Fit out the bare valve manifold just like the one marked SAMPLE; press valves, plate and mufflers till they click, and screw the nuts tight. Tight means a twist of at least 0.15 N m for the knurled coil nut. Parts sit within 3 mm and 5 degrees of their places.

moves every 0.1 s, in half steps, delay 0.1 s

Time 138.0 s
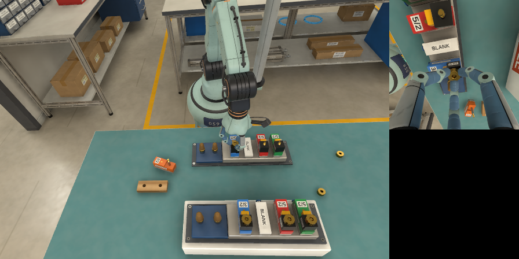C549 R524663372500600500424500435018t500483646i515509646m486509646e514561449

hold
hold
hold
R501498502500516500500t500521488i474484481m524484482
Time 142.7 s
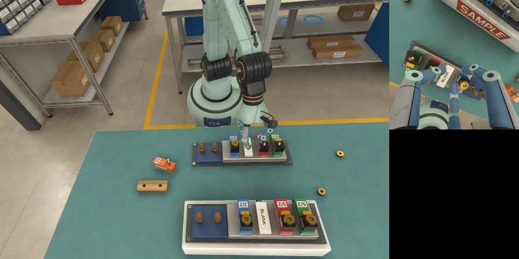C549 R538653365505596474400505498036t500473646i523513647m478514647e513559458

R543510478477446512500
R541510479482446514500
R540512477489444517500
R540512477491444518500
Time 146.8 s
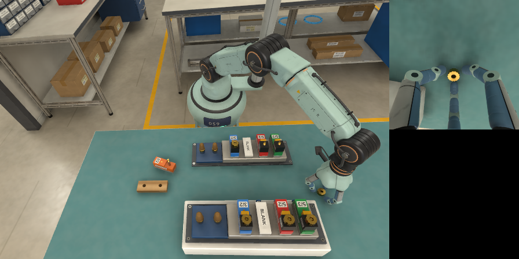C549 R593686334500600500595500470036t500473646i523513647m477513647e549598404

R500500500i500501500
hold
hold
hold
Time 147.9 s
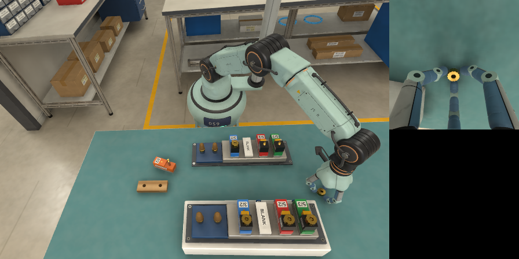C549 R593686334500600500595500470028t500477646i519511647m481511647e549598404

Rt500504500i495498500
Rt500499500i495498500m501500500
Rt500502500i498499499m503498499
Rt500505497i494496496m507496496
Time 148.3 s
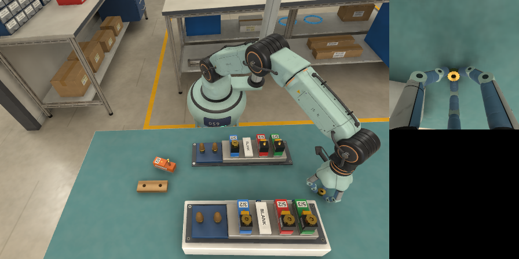C549 R593686334500600500595500470023t500479647i516509647m484510647e549598404

Rt500509496i491494494m511493494
Rt500509496i490494494m512493494
Ri490495495
hold
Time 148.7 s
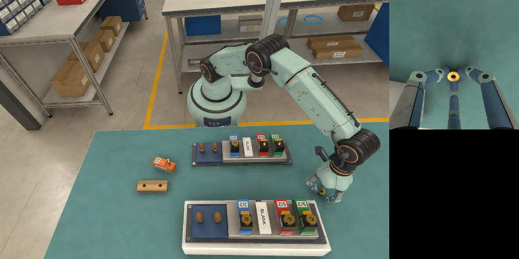C549 R593686334500600500595500470020t500481646i515508646m485509646e549598404

Rm510493495
hold
hold
R498484501499496498500
R496466502496490497500
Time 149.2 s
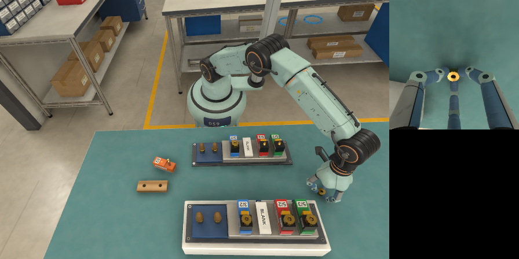C549 R593686334500600500595500470020t500481646i515508646m485509646e549598404

R488452511486482494500
R480446522477472490500
R471444531467464488500
R466450534463460490500
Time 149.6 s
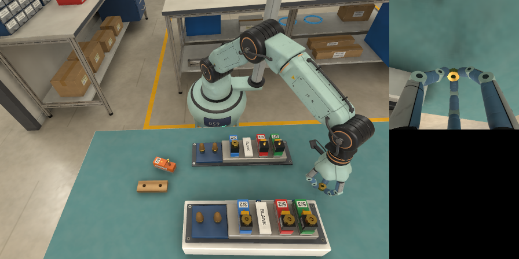C549 R591677336505599490598493484020t500481646i515508646m485509646e543587412

R461454538469456496500
R458458540475452504500
R454462542483448511500
R454464542491448518500
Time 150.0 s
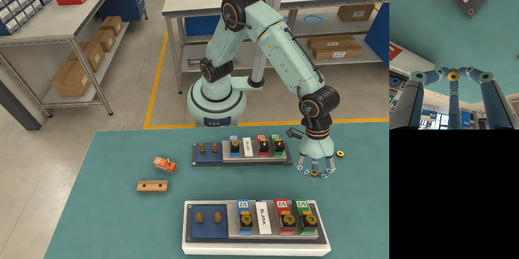C549 R582666345516594469596491525020t500481646i515508646m485509646e528569432

R456466541493448522500
R455468544493446522500
R451470545493446522500
R451472545495446521500i491495496m510492495
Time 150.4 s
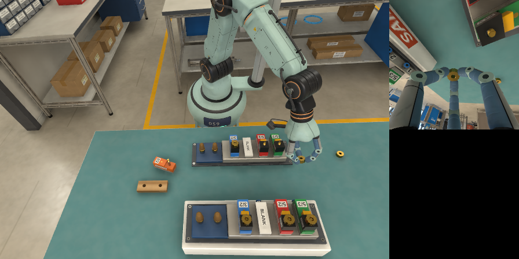C549 R573659353515594470582505557020t500481646i515508646m485509646e523564440

R453474544505448522500
R452474543515450524500
R451480541524454524500
R452488543533456524500
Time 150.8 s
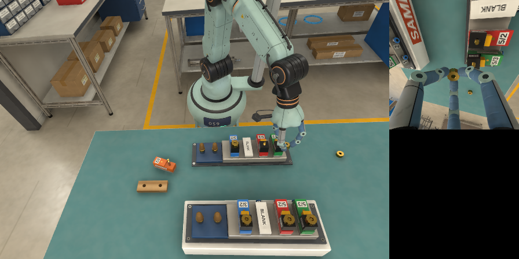C549 R562654363511597477552514584020t500481646i515508646m485508647e517561448

R458504537530466518500
R466518531523472513500
R480526517513482507500
R492526506505492502500
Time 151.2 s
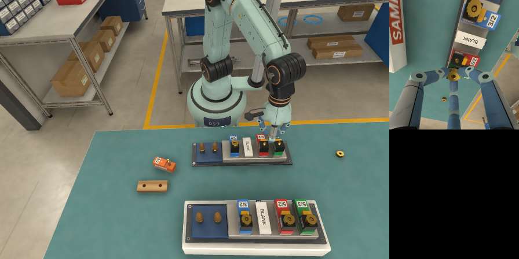C549 R552655372501600499524501597020t500481646i515508646m485508647e518562446

R498516501503498501500
R500506500
hold
hold
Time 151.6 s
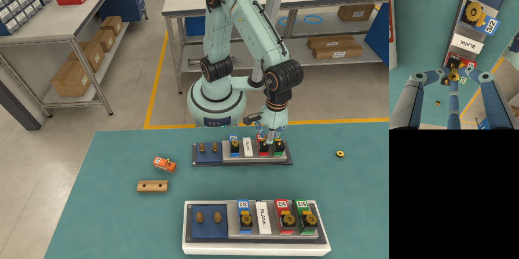C549 R552658373500600500522500597020t500481646i515508646m485508647e518562445

hold
R496502497
R494506497
R492508497
R492506497
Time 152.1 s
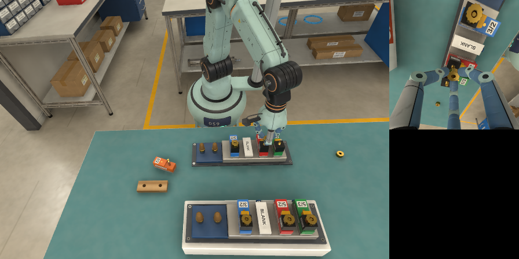C549 R551659372500600500522500597020t500481646i515508646m485508647e518562445

R494508497
R496510497498500501500
R500510500
R500510500
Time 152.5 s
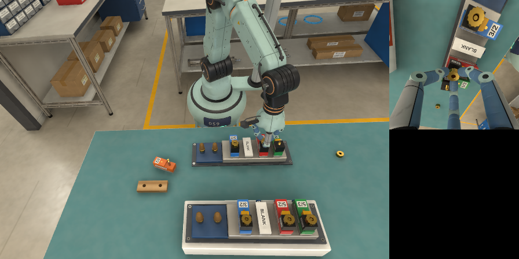C549 R550660372500600500522500597020t500481646i515508646m485508647e518562444

R500510500
R500506500
hold
hold
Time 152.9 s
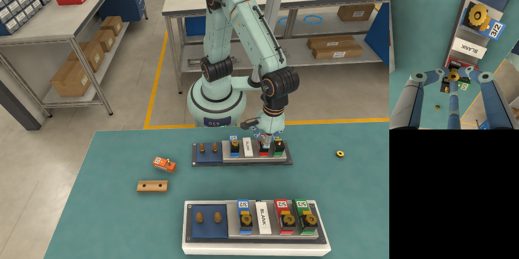C549 R550662372500600500522500597020t500481646i515508646m485508647e518562444

R500500500500516500500t500509496i490494495m511491493
R500500500500536500500t500510496m512491493
R500500500500570500500
R500500500500602500500
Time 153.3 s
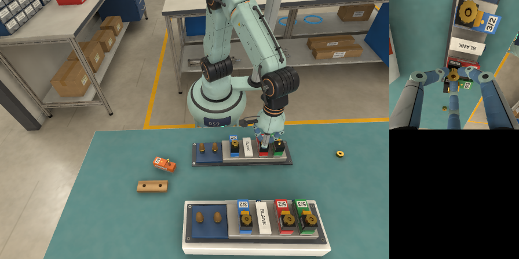C549 R550662372500600500541500591019t500481646i515507646m485508646e518562444

R502500499500616500500
R502500499502618499500
R502500499502618499500
R500500500500620500500
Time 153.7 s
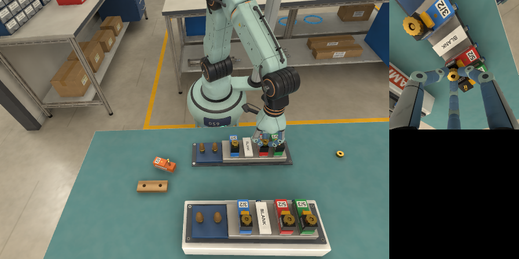C549 R550662371500600500596500528019t500481646i515507646m485508646e519563443

R499500498500618500500
R499500498500620500500
R499500498500618500500
R499500498500618500500
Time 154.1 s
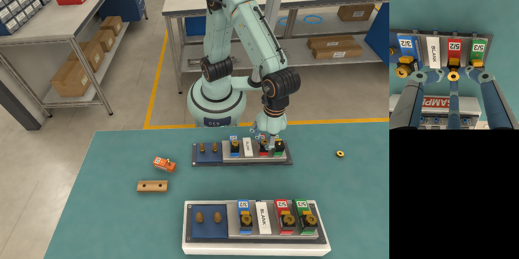C549 R550662371499600500582500442019t500481646i515507646m485508646e519563443

R499500498499618498500
R499500498499618498500
R500500500502620499500i489496495m510491494
R500500500502620499500
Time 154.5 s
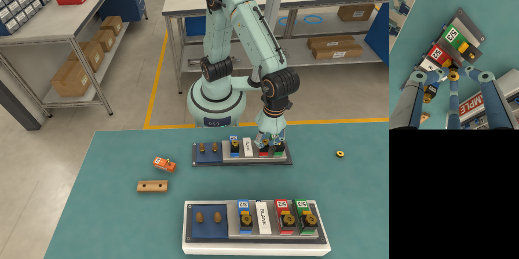C549 R550662371500600500507500400019t500481646i515507646m485508646e519563443

R499500498500620500500
R498500501500618500500
R498500501500618500500
R498500501500620500500
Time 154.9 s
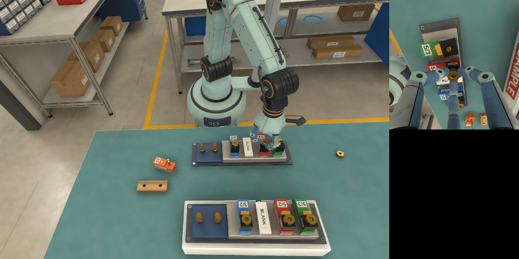C549 R550662371500600501419500441019t500481646i515508646m485508646e519563443

R500500500500618500500
R500500500500618500500
R500500500500616500500
R501500502500612500500t500508497i492497497m509494496
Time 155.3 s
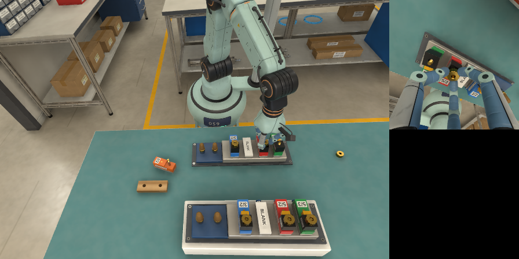C549 R550662371500600500404500526019t500481646i515508646m485508646e518563443

R500500500500584500500t500503499i497499499m503498499
R500500500500550500500t500499500i501500500m499500500
R500500500500508500500t500497500i503501500m497501500
R500500500500472500500
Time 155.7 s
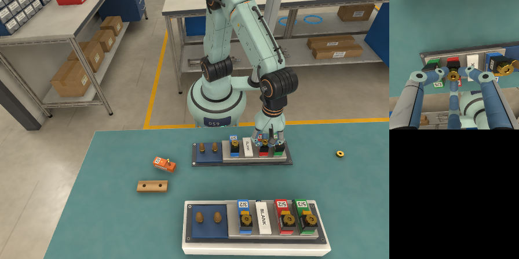C549 R550662371501600500422500563022t500479647i516508647m484509647e518562444

R502500499498432501500
R502500499498398501500t500501500i502501500m498501500
R502500499500384500500t500501500i501502500
R502500499500384500500t500500501i501502500m499501500
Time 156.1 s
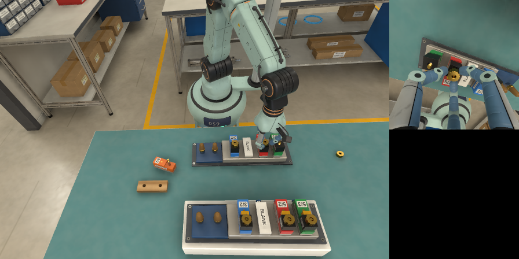C549 R550662371500600500400500510026t500478646i518509646m481510647e518562444

R500500500500380500500t500499500m500501500
R500500500500382500500m500501500
R500500500500380500500
R500500500500382500500
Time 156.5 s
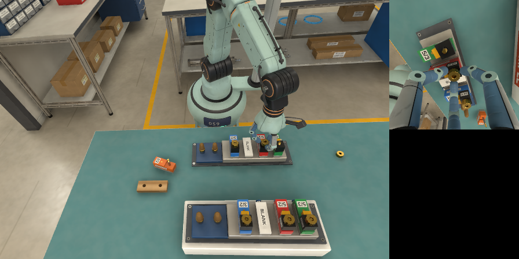C549 R550662371500600500430500429028t500478646i519511646m481511647e519563443

R500500500500382500500
R500500500498382501500
R500500500498382501500
R500500500500380500500
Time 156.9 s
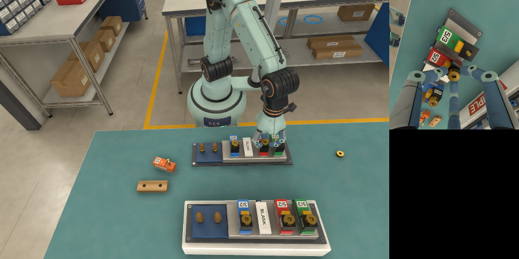C549 R550662371500600500512500401028t500478646i519511646m481511647e519563443

R500500500500382500500
R500500500500382500500
R500500500501382502500
R500500500499382503500
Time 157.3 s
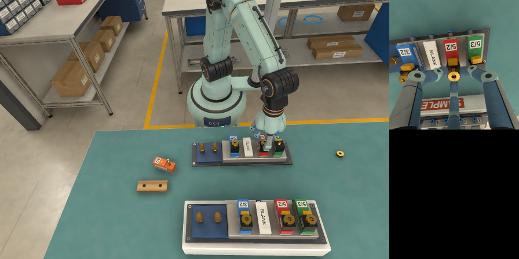C549 R550662371500600500590500457028t500478646i519511646m481511647e519563443

R500500500500382500500
R500500500500380500500
R500500500500380500500
R500500500500380500500
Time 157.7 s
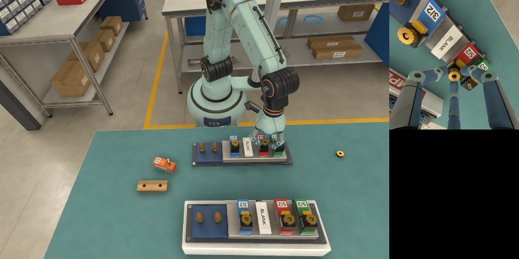C549 R550662371500600500590500543028t500478646i519511646m481511647e519563443

R500500500500380500500
R500500500500386500500t500504500i496498500m505497500
R500500500498416501500
R500500500498450501500t500504500i496498500m505497500
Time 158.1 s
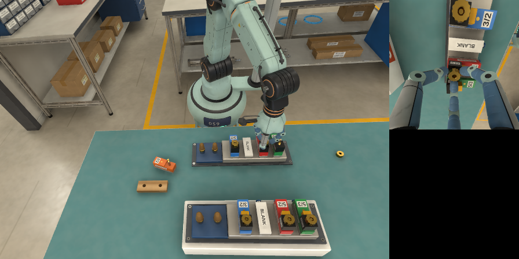C549 R550662371500600500533500594023t500480646i517510647m483509647e519563443

R500500500500492500500t500505500i500499500m501500499
R500500500500528500500t500501500i498498499m503499499
R500500500500568500500t500504498i493496497m508496496
R498500501500602500500t500507496i488493494m512492494
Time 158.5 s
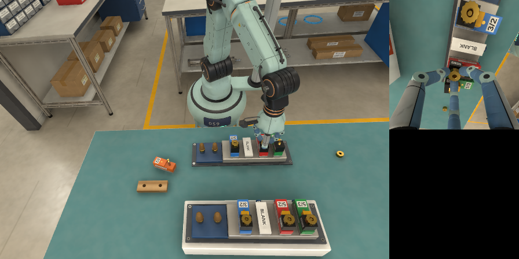C549 R550662371500600500541500591022t500482647i517510647m484510647e519563443

R498500501500618500500t500510495i486493493m514491493
R500500500499618498500t500509496
R500500500499620498500
R500500500502620499500m513492493
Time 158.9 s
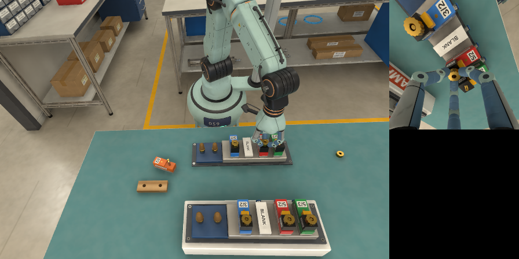C549 R550662371500600499596500529019t500482646i516509646m485508647e519563444

R500500500502620499500i487494494
R500500500500616500500
R500500500500620500500
R500500500500620500500
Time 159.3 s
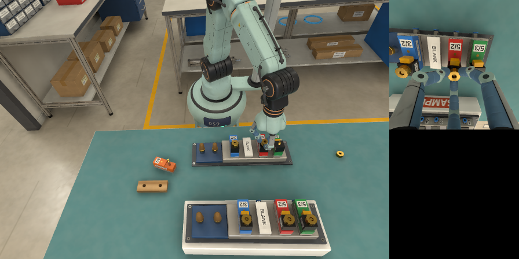C549 R550662371500600500582500443019t500482646i516509646m485508647e519563443

R500498500500618500500
R500498500500618500500
R500500500499620498500
R500500500499620498500
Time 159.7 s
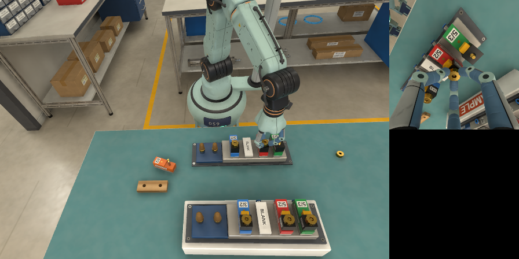C549 R550662371499600500506500400019t500482646i515509646m485508647e519563443

R500498500502618499500
R502498499502620499500
R500500500500620500500
R500498500500620500500
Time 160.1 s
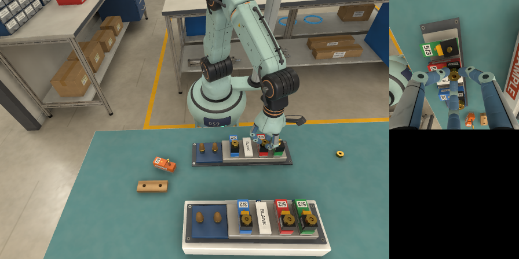C549 R550662371500600501426500433019t500482646i515509646m485508647e519563443

R500498500500616500500
R500500500500618500500
R500498500500620500500
R500498500500612500500t500507497i490496495m510494495
